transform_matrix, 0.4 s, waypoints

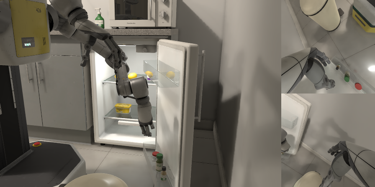R 479 -141 797, 0 0 -100, 100 0 0, 104, tips 9 -10 133, 25 112 135, 7 113 135, -11 113 131. L 572 201 430, 11 63 -76, -23 77 60, 56, tips 13 -15 134, 25 -87 135, 7 -87 135, -11 -43 71. Camera 787 -886 909, -22 94 -26, 97 22 0
right matrix: 0.000 1.000 -0.002 0.479 1.000 0.000 -0.001 -0.141 -0.001 -0.002 -1.000 0.797; gripper: 0.104; thumb: 0.009 -0.010 0.133; index: 0.025 0.112 0.135; middle: 0.007 0.113 0.135; ring: -0.011 0.113 0.131
left matrix: -0.968 -0.225 0.114 0.572 -0.104 0.766 0.634 0.201 -0.230 0.602 -0.765 0.430; gripper: 0.056; thumb: 0.013 -0.015 0.134; index: 0.025 -0.087 0.135; middle: 0.007 -0.087 0.135; ring: -0.011 -0.043 0.071

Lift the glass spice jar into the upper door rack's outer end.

right matrix: 0.000 1.000 -0.001 0.479 1.000 0.000 -0.001 -0.141 -0.001 -0.001 -1.000 0.730
left matrix: -0.968 -0.225 0.114 0.572 -0.103 0.767 0.634 0.200 -0.230 0.602 -0.765 0.363; gripper: 0.055; thumb: 0.012 -0.015 0.134; index: 0.026 -0.086 0.135; middle: 0.006 -0.087 0.135; ring: -0.010 -0.043 0.071
